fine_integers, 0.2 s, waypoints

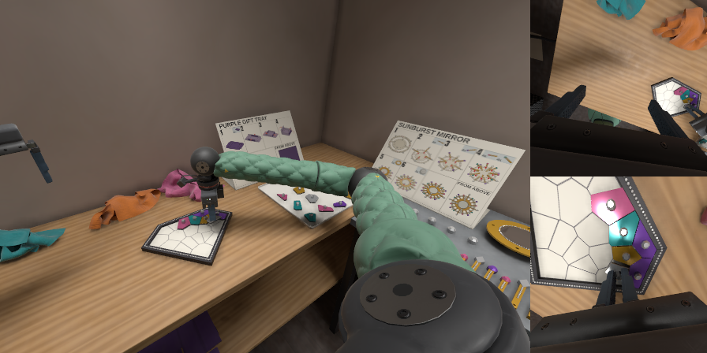R 678 -410 42, 0 1 -100, 81 -58 0, 11. L 788 -9 295, 0 0 -100, 0 -100 0, 110. Base. Camera 124 -71 551, 59 -64 -49, -74 -68 1
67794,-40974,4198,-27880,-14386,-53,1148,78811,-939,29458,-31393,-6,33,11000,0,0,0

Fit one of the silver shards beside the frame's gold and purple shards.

67815,-40989,3212,-27885,-14387,-60,49,78814,-946,29458,-31387,-5,41,11000,-5,-4,-4
